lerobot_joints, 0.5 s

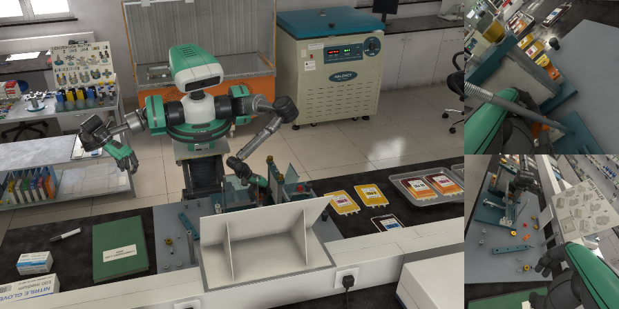R joints 54 74 -12 103 109 -96 -31, 427 -337 318, 0 0 -100, 50 87 0, 31, tips 15 24 124, 24 70 126, 6 70 125, -10 40 66, -21 39 60. L joints 117 31 -125 106 88 -97 159, 450 193 81, -3 -1 -100, -1 -100 1, 9, tips 18 -30 106, 18 -63 107, 6 -45 63, -10 -43 56, -22 -41 51. Torso joints 238. Base. Camera 1816 -171 1187, -84 15 -52, 21 98 -4
{"right_j1.pos": 54.3, "right_j2.pos": 73.9, "right_j3.pos": -12.2, "right_j4.pos": 103.3, "right_j5.pos": 109.1, "right_j6.pos": -96.2, "right_j7.pos": -30.9, "right_grip.pos": 32, "right_thumb_x.pos": 14.5, "right_thumb_y.pos": 23.8, "right_thumb_z.pos": 124.3, "right_index_x.pos": 23.8, "right_index_y.pos": 70.1, "right_index_z.pos": 125.8, "right_middle_x.pos": 6.3, "right_middle_y.pos": 69.9, "right_middle_z.pos": 125.0, "right_ring_x.pos": -9.6, "right_ring_y.pos": 40.2, "right_ring_z.pos": 65.6, "right_little_x.pos": -21.5, "right_little_y.pos": 39.1, "right_little_z.pos": 59.7, "left_j1.pos": 116.8, "left_j2.pos": 30.9, "left_j3.pos": -125.2, "left_j4.pos": 106.4, "left_j5.pos": 88.0, "left_j6.pos": -96.6, "left_j7.pos": 159.0, "left_grip.pos": 9, "left_thumb_x.pos": 17.7, "left_thumb_y.pos": -30.4, "left_thumb_z.pos": 106.1, "left_index_x.pos": 18.4, "left_index_y.pos": -63.4, "left_index_z.pos": 107.3, "left_middle_x.pos": 6.2, "left_middle_y.pos": -45.2, "left_middle_z.pos": 62.5, "left_ring_x.pos": -10.3, "left_ring_y.pos": -42.9, "left_ring_z.pos": 55.9, "left_little_x.pos": -21.8, "left_little_y.pos": -41.5, "left_little_z.pos": 51.2, "t1.pos": 238.5, "forward.pos": 0.0, "left.pos": 0.0, "turn_left.pos": 0.0}

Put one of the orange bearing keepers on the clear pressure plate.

{"right_j1.pos": 54.3, "right_j2.pos": 73.9, "right_j3.pos": -12.2, "right_j4.pos": 103.4, "right_j5.pos": 109.1, "right_j6.pos": -96.2, "right_j7.pos": -30.9, "right_grip.pos": 32, "right_thumb_x.pos": 14.7, "right_thumb_y.pos": 23.2, "right_thumb_z.pos": 124.3, "right_index_x.pos": 23.7, "right_index_y.pos": 70.1, "right_index_z.pos": 125.8, "right_middle_x.pos": 6.3, "right_middle_y.pos": 69.2, "right_middle_z.pos": 125.0, "right_ring_x.pos": -9.6, "right_ring_y.pos": 40.3, "right_ring_z.pos": 65.4, "right_little_x.pos": -21.1, "right_little_y.pos": 39.2, "right_little_z.pos": 59.3, "left_j1.pos": 115.9, "left_j2.pos": 30.8, "left_j3.pos": -125.4, "left_j4.pos": 106.3, "left_j5.pos": 87.3, "left_j6.pos": -95.8, "left_j7.pos": 158.9, "left_grip.pos": 0, "left_thumb_x.pos": 18.3, "left_thumb_y.pos": -35.7, "left_thumb_z.pos": 103.8, "left_index_x.pos": 19.2, "left_index_y.pos": -57.7, "left_index_z.pos": 104.9, "left_middle_x.pos": 6.3, "left_middle_y.pos": -44.4, "left_middle_z.pos": 63.0, "left_ring_x.pos": -10.6, "left_ring_y.pos": -43.3, "left_ring_z.pos": 55.6, "left_little_x.pos": -21.1, "left_little_y.pos": -40.6, "left_little_z.pos": 51.9, "t1.pos": 238.5, "forward.pos": -0.1, "left.pos": 0.0, "turn_left.pos": 0.0}
